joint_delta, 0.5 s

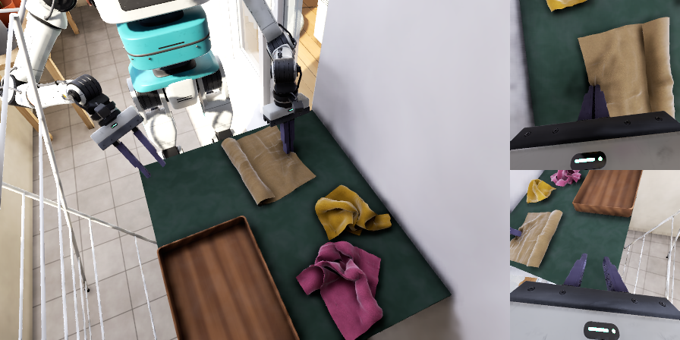R joints 15 46 -29 129 39 -71 42, 465 -165 83, 56 33 -76, 21 -94 -26, 40. L joints 26 22 -21 101 26 -104 30, 506 236 15, 24 -1 -97, 9 -100 3, 2. Torso joints 377. Base. Camera 1050 -75 784, -54 19 -82, 38 92 -3

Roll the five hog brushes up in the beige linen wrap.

L513500495529492470512501 B500500500
